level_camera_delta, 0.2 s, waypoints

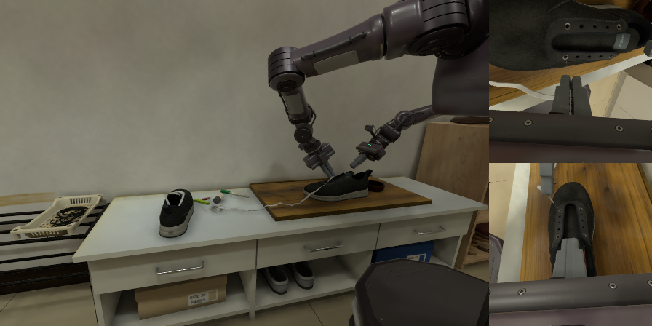R 476 251 966, -74 64 -19, -25 0 97, 0. L 356 276 899, 60 80 1, 78 -59 20, 3. Base. Camera 808, 1 25 97, 100 -2 0

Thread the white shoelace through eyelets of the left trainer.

R500500500 L501501501500500500502 B500500500
